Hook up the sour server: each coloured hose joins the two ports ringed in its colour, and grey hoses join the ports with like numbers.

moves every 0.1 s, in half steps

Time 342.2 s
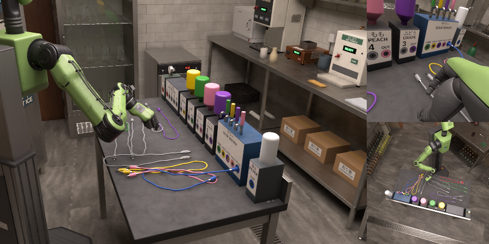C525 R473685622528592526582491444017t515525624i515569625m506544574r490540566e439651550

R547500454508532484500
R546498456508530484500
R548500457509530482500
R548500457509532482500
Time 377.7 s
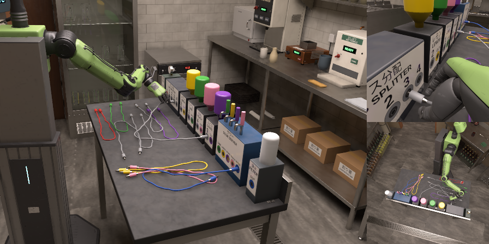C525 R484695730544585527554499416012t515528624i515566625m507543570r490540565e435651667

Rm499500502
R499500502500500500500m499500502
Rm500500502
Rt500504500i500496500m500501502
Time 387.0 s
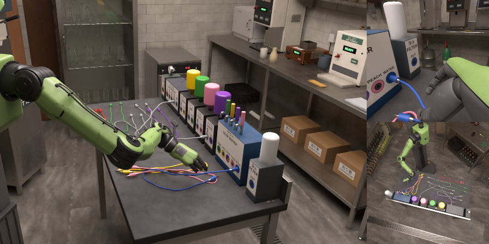C525 R527694553557578528557487419017t515525624i515570625m506544574r490540566e461644493

R503536499503496507500
R498522499
hold
R500500500
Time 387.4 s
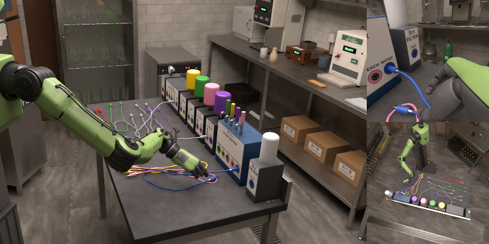C525 R527699553554579530559490420017t515525624i515570625m506544574r490540566e460646493

hold
R503498502t500502500i500497500
R512494511503500499500t501508499i501493499m500500499r500500499
R524492521t500502500i500498500m499500500
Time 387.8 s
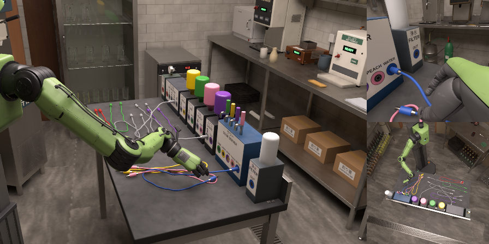C525 R528698554554579531559491420013t515527624i516567625m506544574r490540566e460646494

R535492530503498502500t501510498i501491498m500500499r500500499
R539494535505496503500t499498500i499502500m500500501r500500501
R533508527505496503500i499504501r500500501
R522524514506496506500t499496501
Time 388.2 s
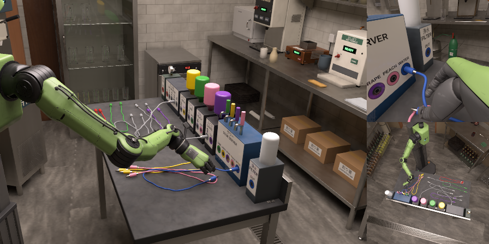C525 R536699561551579535561495421012t515527624i515565625m506544574r490540566e460647501

R513534506506496506500i499506502
R506536502504498505500t500499500i499504501
R501534498504498505500t500500499
R500528500502498504500t500501500
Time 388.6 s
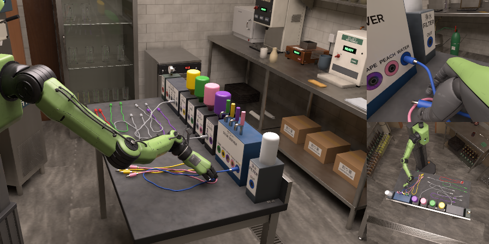C525 R538707561547580538563500422015t515526624i515569626m506544575r490540566e458650504

R499524502502498504500i500499499
R499518502i500498499
R500510500
Ri500499500
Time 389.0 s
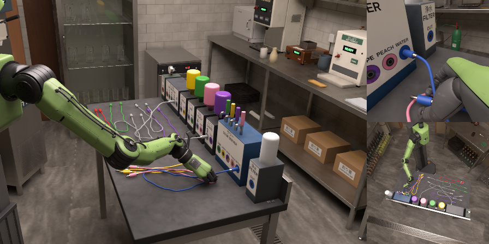C525 R537709561545580539563502423014t515527625i515567625m506544575r490540566e457651505

hold
hold
R497490501498500499500
R494478498498502496500m500499499
R494466494497502493500
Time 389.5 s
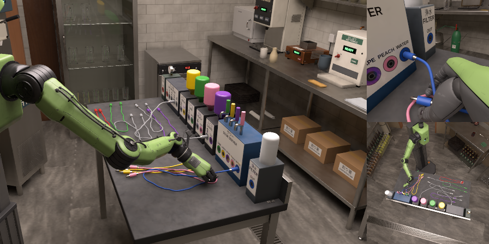C525 R537707561547580538563500422013t515527625i515567625m506544574r490540566e458651504

R494458491496502492500
R493456496496504492500
R491460503496504495500m499500501
R487470513
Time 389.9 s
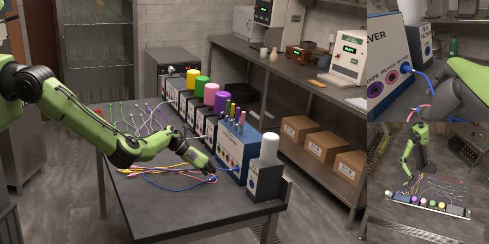C525 R535698560551579535561495421013t515527625i515567625m506543574r490540566e460647501

R486476522500500500500
R490486515m500501500
hold
hold
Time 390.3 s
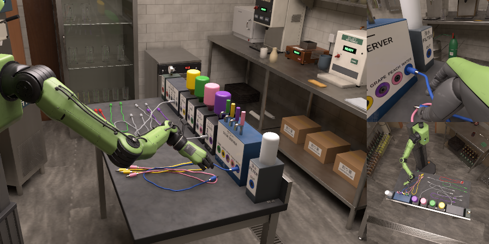C525 R534695563551579535561495421014t515527625i515568626m506544574r490540566e460647502

R499500502
R501498498
R506492484498500496500
R510488466496502492500i500498500
R511486454494504491500
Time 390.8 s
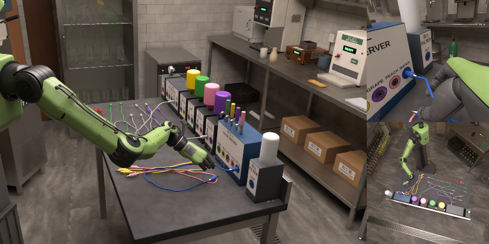C525 R535694560554578533560492421013t515527625i515566625m506544574r490540566e461646499

R511482454492506490500
R504476469494504491500
R497474483496504492500
R494484494i500501500
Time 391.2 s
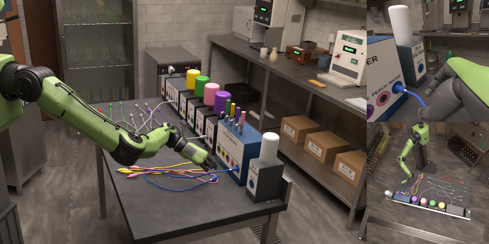C525 R536690552560575528557485419013t515527625i515566626m506544574r490540566e464641494

hold
hold
hold
R504508515502498504500
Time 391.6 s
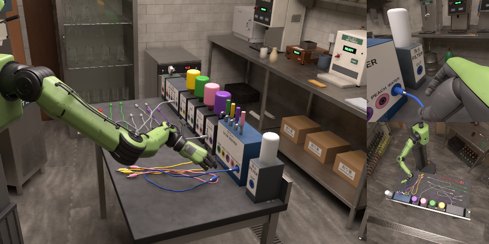C525 R536689552560575527556484419013t515527625i515567626m506544574r490540566e464640494

R508518532506496509500
R506528545508494513500
R505534554507490514500
R502536554508490513500
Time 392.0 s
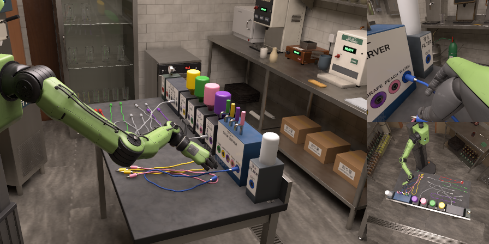C525 R537695561552578534561493421013t515527625i515567626m506544574r490540566e461646502

R501538549508490513500
R501542527506494509500
R503544502504496505500
R506532480
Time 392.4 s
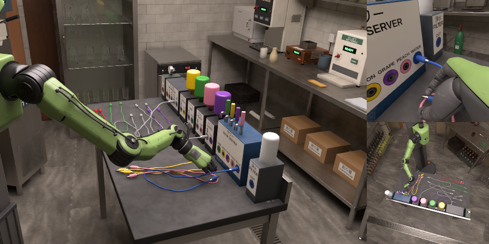C525 R537704568544580540565502424013t515527625i515567626m506544574r490540566e458651508

R509518468498502499500
R508514469
R506518480
R503520488r500500499
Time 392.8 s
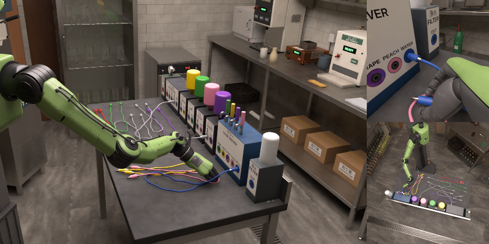C525 R539708562545580539565501424013t515527625i515567626m506544574r490540566e458651505

R500520493501500503500
R499512497
hold
Ri499499500m501500500
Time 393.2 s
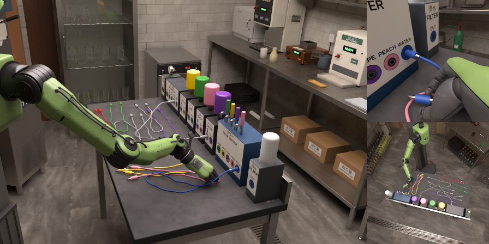C525 R539710561544581539565501424013t515527625i516567626m506544574r490540565e458651506

Rr500500501
hold
R504506501
R506506502502500501500
R505506503
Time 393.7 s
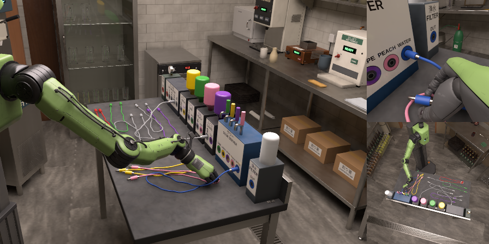C525 R540710561544581539565501424012t515527625i515565625m507544574r490540566e458651506

Rm499499501
Ri500502500
hold
hold
